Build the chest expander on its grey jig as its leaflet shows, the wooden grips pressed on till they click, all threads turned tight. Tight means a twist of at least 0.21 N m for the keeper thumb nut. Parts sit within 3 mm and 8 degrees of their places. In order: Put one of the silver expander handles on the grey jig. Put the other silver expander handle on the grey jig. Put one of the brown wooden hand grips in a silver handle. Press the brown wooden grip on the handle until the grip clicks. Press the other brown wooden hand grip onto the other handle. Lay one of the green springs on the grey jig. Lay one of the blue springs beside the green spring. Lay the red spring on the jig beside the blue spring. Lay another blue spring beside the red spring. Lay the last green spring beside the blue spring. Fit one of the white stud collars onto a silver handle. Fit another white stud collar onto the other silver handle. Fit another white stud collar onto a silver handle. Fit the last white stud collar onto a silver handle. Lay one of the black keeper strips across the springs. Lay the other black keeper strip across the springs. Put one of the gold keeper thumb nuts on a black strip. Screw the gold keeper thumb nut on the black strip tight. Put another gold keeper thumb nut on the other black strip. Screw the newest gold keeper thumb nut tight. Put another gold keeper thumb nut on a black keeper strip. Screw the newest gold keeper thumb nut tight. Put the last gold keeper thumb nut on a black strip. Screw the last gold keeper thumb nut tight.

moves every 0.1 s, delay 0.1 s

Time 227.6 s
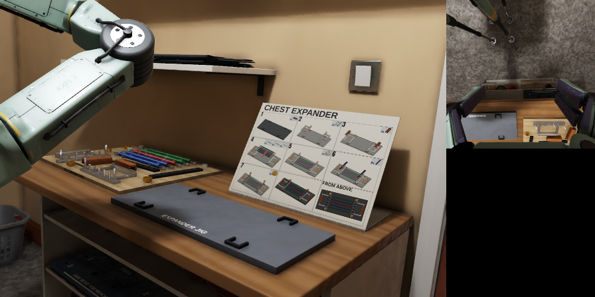C510 R376518457500600500428500569120e458492441

hold
B501501500
B503505500
B506509501
B510514501
B513519502
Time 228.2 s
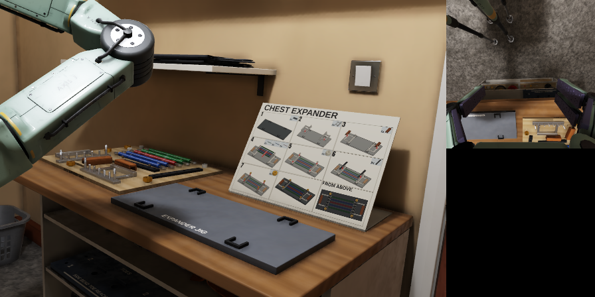C510 R375518459500600500428500569120e457492444

B515523502
B518526502
B520529502
B523533503
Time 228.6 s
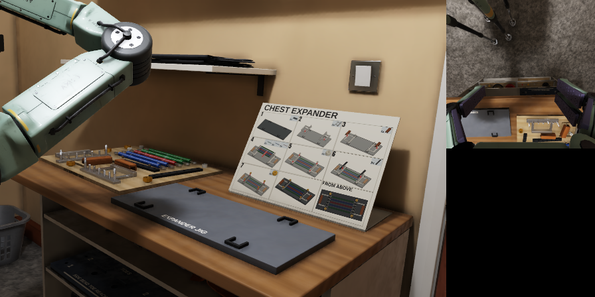C510 R372518471500600500427500569120e454492455

B525537504
B526539504
B528541503
B529541503
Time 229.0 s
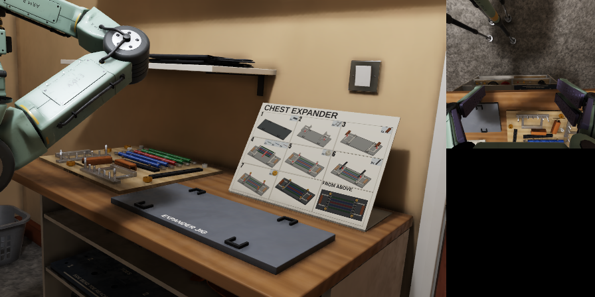C510 R367518489500600500427500568120e449492475

B529542504
B529544504
B529544504
B529542503
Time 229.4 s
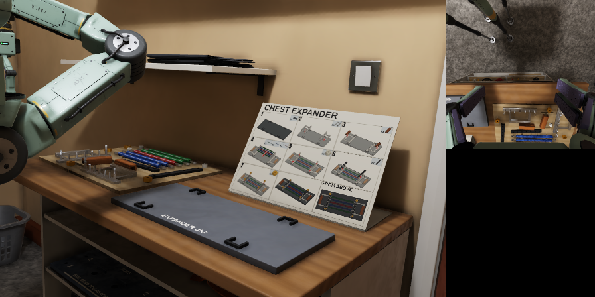C510 R360518514500600500426500567120e441492504

B529541503
B528541503
B526539504
B524536503
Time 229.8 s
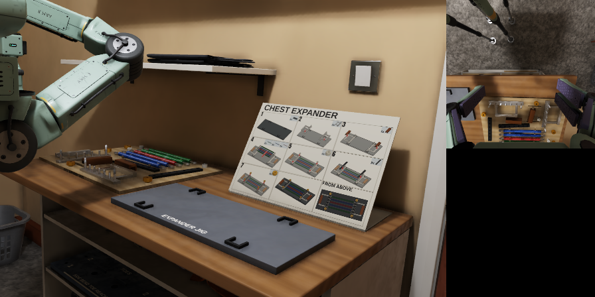C510 R354518533500600500425500566120e437492520

B523533503
B521530503
B518526502
B516523502
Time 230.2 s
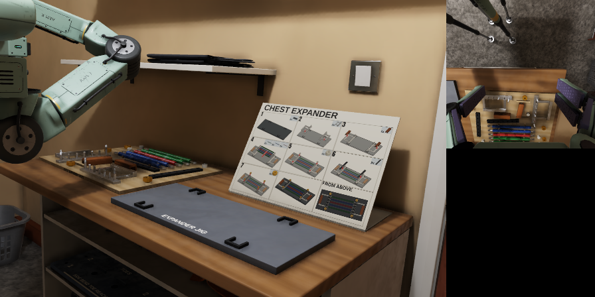C510 R349518550500600500425500566120e431492538

B513519502
B510515501
B506510500
B503505500
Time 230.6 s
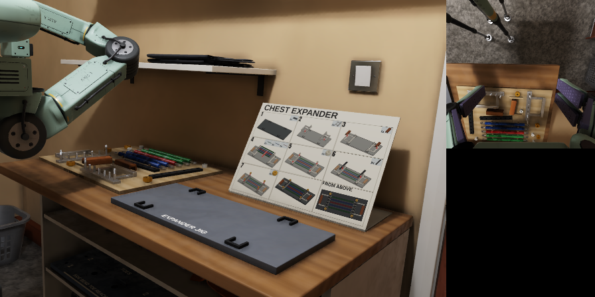C510 R346518561500600500424500565120e428492549

hold
hold
hold
R500505500e500505500
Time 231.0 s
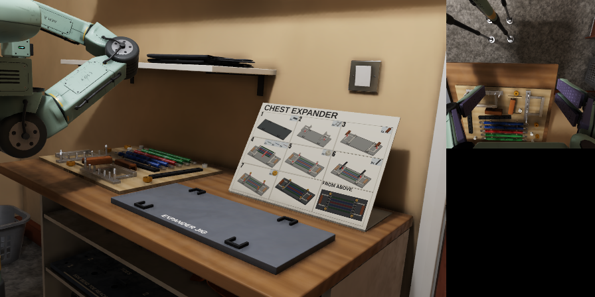C510 R345518562500600500424500565120e428492550

R500513500e500513500
R500521500e500520500
R500524500e501523500
R500526500e501524501
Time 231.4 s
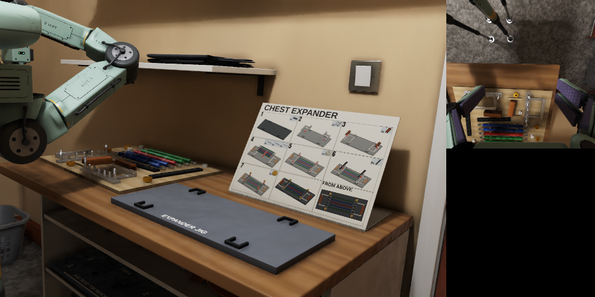C510 R345523562500600500424500565120e428497550

R500523500e501522501
R500517500e499518500
R500509500e498513499
hold
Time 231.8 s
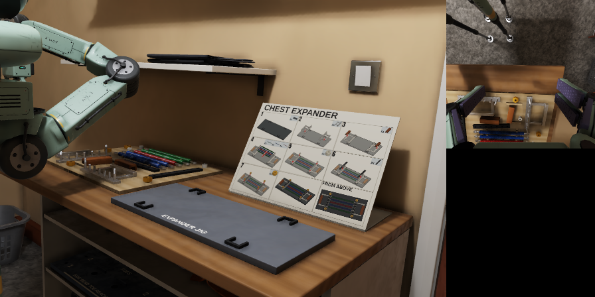C510 R345533562500600500424500565120e428507551

hold
hold
hold
R500505500
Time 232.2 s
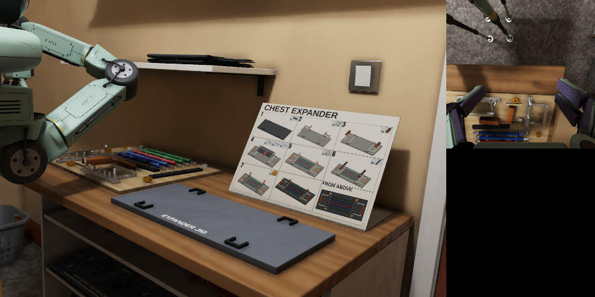C510 R345534562500600500424500565120e428508550

R501509501
R507513503
R515515506
R525517511500501500500
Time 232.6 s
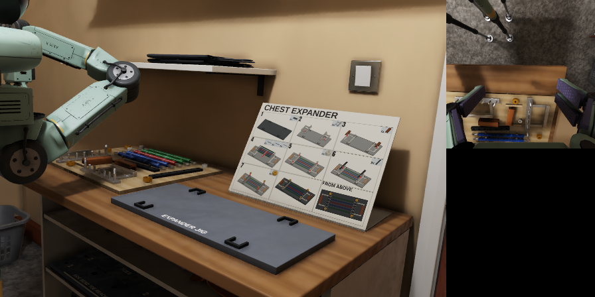C510 R346537562500600500424500565120e430510550

R532518515
R531516516
R527513515e519509485
R524511514e516499480
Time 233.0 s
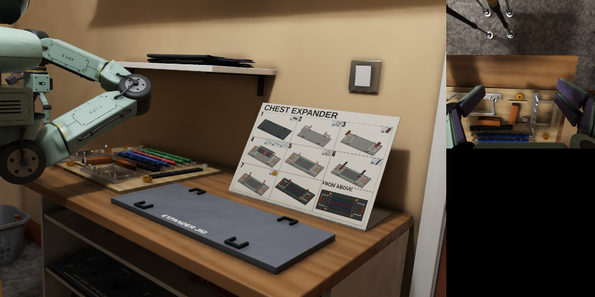C510 R358545569500600500425500566120e439519548

R523510514e514503484
R521511517500501500500
R519511519e508503491
R518511520e507497488
